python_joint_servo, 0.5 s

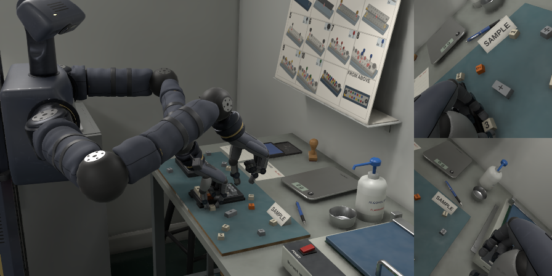R joints 105 75 -90 111 86 -73 24, 506 -344 223, -8 -2 -100, 97 21 -9, 12, tips 15 28 124, 15 66 126, 6 43 74, -10 40 66, -21 39 60. L joints 89 1 -106 94 55 -82 107, 488 -95 27, -7 0 -100, -99 -10 7, 6, tips 15 -31 125, 15 -63 125, 6 -43 74, -10 -40 66, -22 -39 60. Torso joints 577. Base. Camera 143 -1485 793, 21 91 -36, 97 -23 1
right.servo_j([1.836, 1.317, -1.563, 1.929, 1.506, -1.280, 0.424])
right.gripper.move(0.012)
right.move_thumb(0.015, 0.028, 0.124)
right.move_index(0.015, 0.066, 0.126)
right.move_middle(0.006, 0.043, 0.074)
right.move_ring(-0.010, 0.040, 0.066)
right.move_little(-0.021, 0.039, 0.060)
left.servo_j([1.551, 0.010, -1.850, 1.648, 0.960, -1.434, 1.862])
left.gripper.move(0.006)
left.move_thumb(0.015, -0.031, 0.125)
left.move_index(0.015, -0.063, 0.125)
left.move_middle(0.006, -0.043, 0.074)
left.move_ring(-0.010, -0.040, 0.066)
left.move_little(-0.022, -0.039, 0.060)
torso.move(0.577)
base.move(0.000, 0.000, 0.000)

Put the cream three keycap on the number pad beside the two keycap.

right.gripper.move(0.011)
right.move_index(0.014, 0.065, 0.126)
right.move_middle(0.006, 0.043, 0.075)
right.move_ring(-0.010, 0.040, 0.067)
left.servo_j([1.547, 0.009, -1.852, 1.644, 0.956, -1.431, 1.862])
left.gripper.move(0.002)
left.move_thumb(0.015, -0.035, 0.124)
left.move_index(0.015, -0.061, 0.124)
left.move_middle(0.006, -0.043, 0.072)
left.move_ring(-0.010, -0.040, 0.064)
left.move_little(-0.021, -0.039, 0.059)
